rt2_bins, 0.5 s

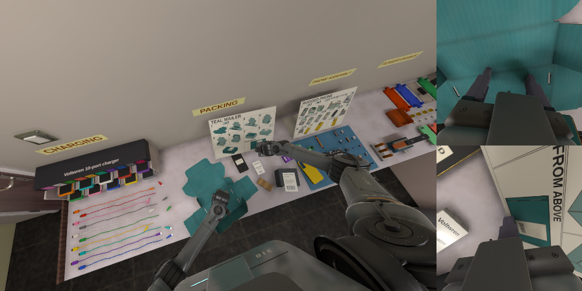R 442 -399 886, 33 -8 -94, 91 -22 34, 0. L 241 -42 866, 8 -1 -100, -9 -100 0, 70. Base. Head -20 69. Camera 212 -19 1848, 34 -12 -93, -34 -94 0

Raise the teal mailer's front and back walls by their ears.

0 101 148 141 134 133 111 255 129 133 153 127 130 132 102 128 128 128 128 128
